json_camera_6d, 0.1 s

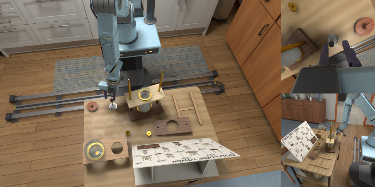R -153 25 1047, -9 84 54, -98 -17 9, 34. Base. Camera 1742, 0 -50 -87
{"arm": {"position": [-0.153, 0.025, 1.047], "rotation": [-0.167, 0.518, -0.839, -0.982, -0.166, 0.093], "gripper": 0.034}, "base": [0.000, 0.000, 0.000]}

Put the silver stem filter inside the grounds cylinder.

{"arm": {"position": [-0.157, 0.036, 1.054], "rotation": [-0.168, 0.517, -0.839, -0.982, -0.166, 0.094], "gripper": 0.034}, "base": [0.000, 0.000, 0.000]}
